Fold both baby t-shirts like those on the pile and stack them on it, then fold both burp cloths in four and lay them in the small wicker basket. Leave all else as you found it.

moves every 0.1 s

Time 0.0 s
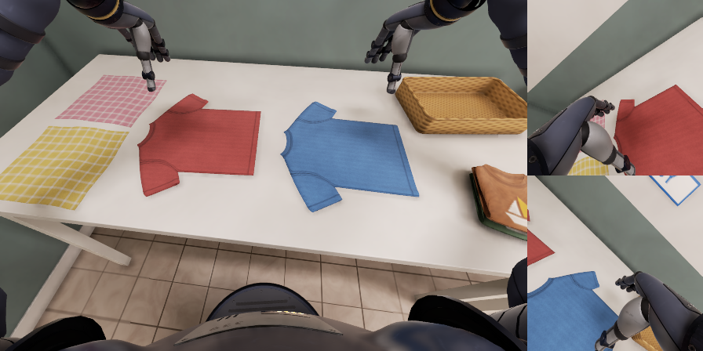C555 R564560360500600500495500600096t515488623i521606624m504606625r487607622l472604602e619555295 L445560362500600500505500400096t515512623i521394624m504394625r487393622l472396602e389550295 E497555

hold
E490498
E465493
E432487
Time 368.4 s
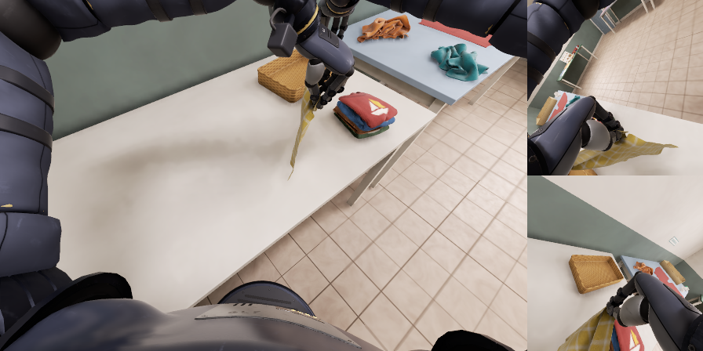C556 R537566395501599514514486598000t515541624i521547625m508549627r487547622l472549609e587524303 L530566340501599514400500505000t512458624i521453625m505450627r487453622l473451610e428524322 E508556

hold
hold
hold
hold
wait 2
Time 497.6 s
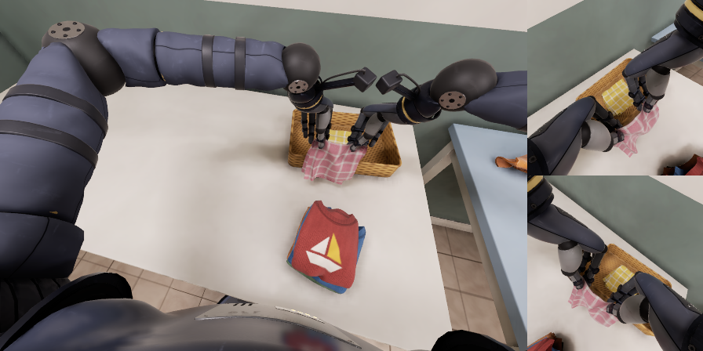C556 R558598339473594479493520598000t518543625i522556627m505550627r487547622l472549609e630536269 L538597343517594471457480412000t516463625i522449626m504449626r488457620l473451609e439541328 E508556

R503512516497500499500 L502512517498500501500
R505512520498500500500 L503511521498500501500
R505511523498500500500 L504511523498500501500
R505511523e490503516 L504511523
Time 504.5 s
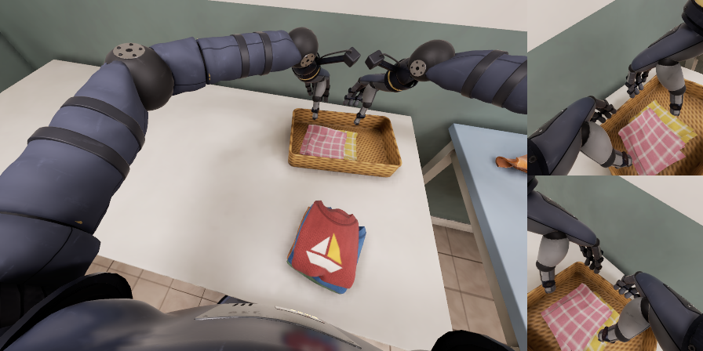C556 R568601378478597494495505600086t514496625i521599626m504595626r488594623l472594607e617540287 L543600382517598487458495409087t515504625i521400626m504404626r487407622l472404606e454547328 E508556

R504481484500501495500i500512498m500514499r500514499l500512495 L487479486502498505500t500513498i500492499m500487500r500485499l500490495
R504479482500501495500r500508499l499508496 L485479483502498504500i500496499r500491499
R504481479500502495500r500505500 L482481481502498504500r500495499l500498499
R503482476500502495500r500503500 L479482480502498505500r500497500l500498499
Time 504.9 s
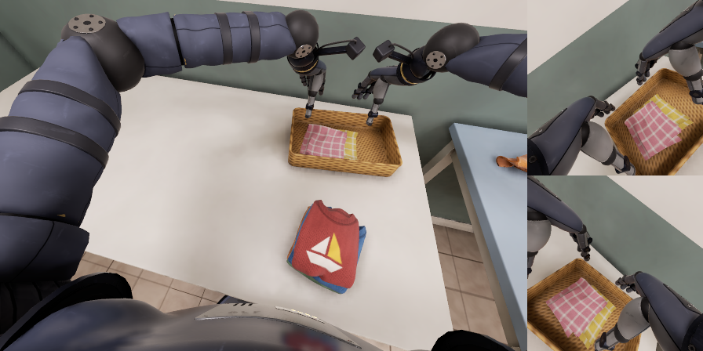C556 R570593369486599495498505600096t515488623i521606624m504606625r488606622l472604602e621534281 L536591374511599491462496408096t515512623i521396625m504394626r487394621l472396602e446538328 E508556

R503482474500502495500 L477482480502498505500l500499500
R504482472501502495500 L475483479502498505500e477480495
R504483471501501495500 L474484478502498504500e476481494
R503485470501501496500 L472486478502498504500e475485493
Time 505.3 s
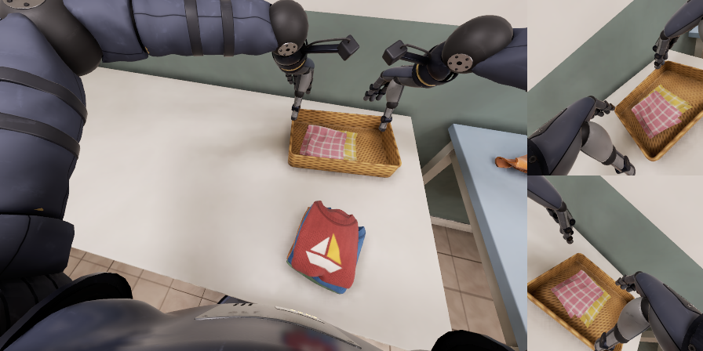C556 R572586357493600497501503600096t515488623i521606624m504606625r488607622l471605602e626530272 L524585365505600496465498406096t515513623i521395625m504394626r487393622l473397603e435531326 E508556

R502488470500502496500 L471488479502499504500e475488492
R502490471500502496500 L472490480501499503500e475489491
R502492473501501497500 L473493481501498502500e475491491
R502494475501501498500 L475495483501498501500e477494491
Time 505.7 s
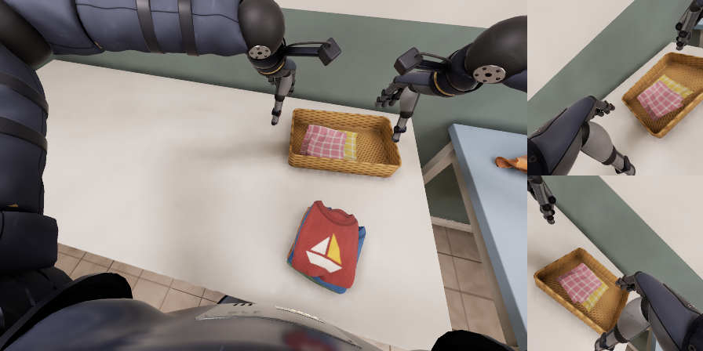C556 R574582344498600499504501600096t515488623i521606624m504606625r488607622l471605602e631529264 L512581356501600499468499405096t515513623i521395625m504394626r487393622l473397603e424526322 E508556

R502495477500501498500 L477497485501499501500e479496491
R501497481500501498500 L481499488501499501500
R500498486 L485500491
R500499492 L491500495
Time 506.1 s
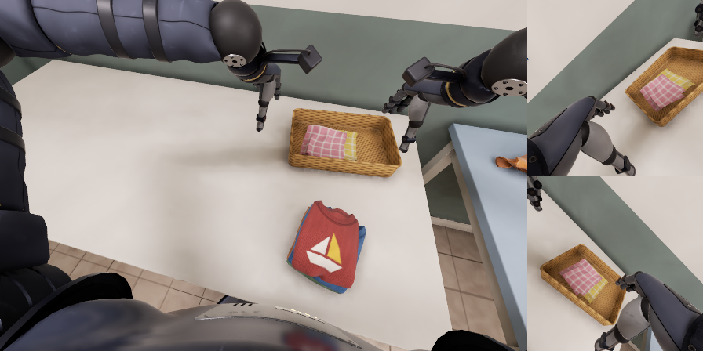C556 R574580337500600500505500600096t515488623i521606624m504606625r488607622l471605602e633529258 L504580352501600500469500405096t515513623i521395625m504394626r487393622l473397603e416525318 E508556

R500500497500500500500 L497500498500500501500
L500500500
hold
hold
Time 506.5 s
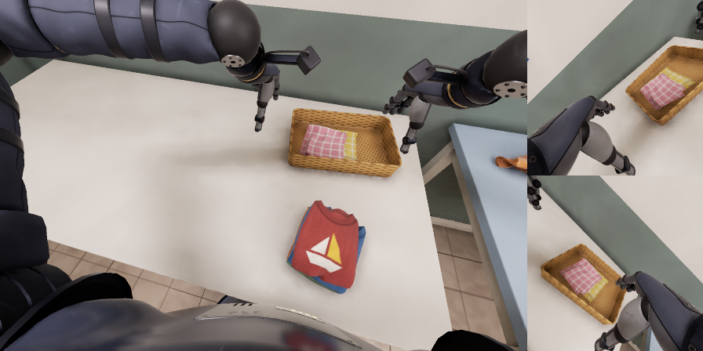C556 R574580336500600500505500600096t515488623i521606624m504606625r488607622l471605602e633529257 L503580351500600500469500405096t515513623i521395625m504394626r487393622l473397603e415525318 E508556

hold
hold
hold
hold
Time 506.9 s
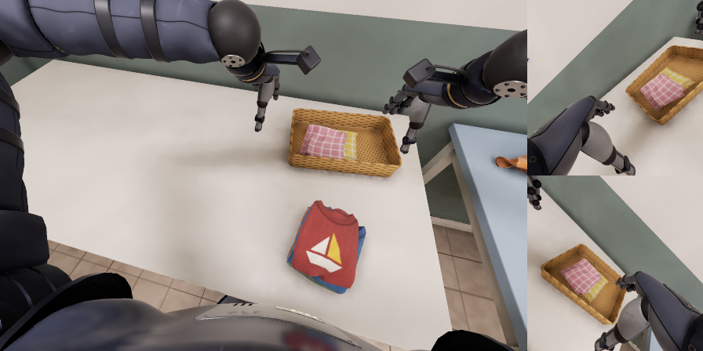C556 R574580336500600500505500600096t515488623i521606624m504606625r488607622l471605602e633529257 L503580351500600500469500405096t515513623i521395625m504394626r487393622l473397603e415525318 E508556

hold
hold
